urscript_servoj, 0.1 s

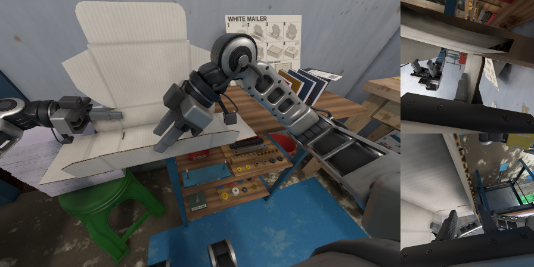R joints 65 31 -45 122 -88 84 -7, 346 8 908, 0 69 -72, -100 0 0, 44. L joints 53 47 -43 85 137 -69 110, 493 125 895, 1 -98 -18, 100 1 -1, 3. Torso joints 231. Base. Head -15 42. Camera 121 -22 1111, 72 -19 -67, -26 -97 0
servoj([1.1331, 0.5328, -0.7912, 2.1376, -1.5367, 1.4579, -0.1146]) # right
rq_move(154) # right
servoj([0.9293, 0.8224, -0.7553, 1.4901, 2.3846, -1.1994, 1.9253]) # left
rq_move(249) # left
set_torso([0.231])
set_base([0.000, 0.000, 0.0000])
set_head([-0.2605, 0.7329])

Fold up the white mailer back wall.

servoj([1.1627, 0.6055, -0.7058, 2.1732, -1.4182, 1.5039, -0.1074]) # right
servoj([0.9293, 0.8208, -0.7548, 1.4860, 2.3841, -1.2036, 1.9180]) # left
rq_move(252) # left
set_base([0.000, 0.000, 0.0002])
